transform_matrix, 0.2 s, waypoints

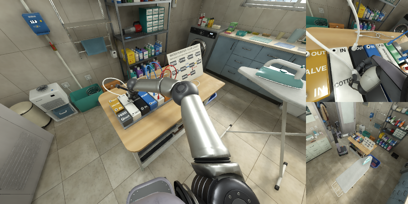R 647 -22 845, -7 43 -90, 82 -49 -30, 3, tips 15 27 90, 15 48 92, 6 37 54, -8 35 48. Base. Head -18 48. Camera 127 -26 1374, 64 -21 -74, -31 -95 0
matrix: 0.569 0.819 -0.074 0.647 0.760 -0.490 0.427 -0.022 0.314 -0.299 -0.901 0.845; gripper: 0.003; thumb: 0.015 0.027 0.090; index: 0.015 0.048 0.092; middle: 0.006 0.037 0.054; ring: -0.008 0.035 0.048
base: 0.000 0.000 0.000
head: -0.314 0.836

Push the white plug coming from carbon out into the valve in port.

matrix: 0.578 0.816 -0.012 0.648 0.722 -0.505 0.473 -0.016 0.380 -0.282 -0.881 0.866; gripper: 0.000; thumb: 0.017 0.045 0.081; index: 0.019 0.031 0.081; middle: 0.006 0.038 0.053
head: -0.316 0.836
